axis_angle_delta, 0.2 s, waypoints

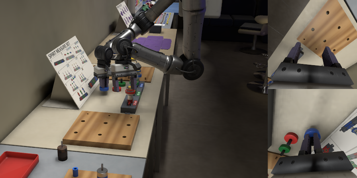R 459 -24 55, 0 0 -100, 76 65 0, 11. L 287 316 179, -11 18 -98, 84 54 0, 67. Base. Camera 57 1659 701, 13 -92 -36, -99 -15 2

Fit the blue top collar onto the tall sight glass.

right position: -0.2 -0.1 5.7; rotation: -0.34 0.85 -0.39 0.3; gripper: 0.0
left position: 0.0 0.0 0.0
base: 0.0 0.0 0.0
